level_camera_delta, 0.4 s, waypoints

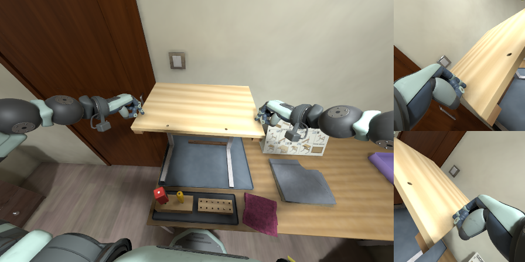R 215 311 339, -30 90 31, -29 -40 87, 0, tips 18 37 67, 14 44 106, 5 37 62, -8 34 56. L -206 311 373, 36 88 29, -40 43 -81, 0, tips 17 -37 68, 14 -44 106, 5 -37 62, -8 -34 55. Base. Head 6 48. Camera 823, 0 74 68, 100 0 0

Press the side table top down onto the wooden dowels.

R500518503496500499500t499500500i501491497m500500500r500500500 L502519503496500502500t500501500i501506498m500500500r500500501 B500500500
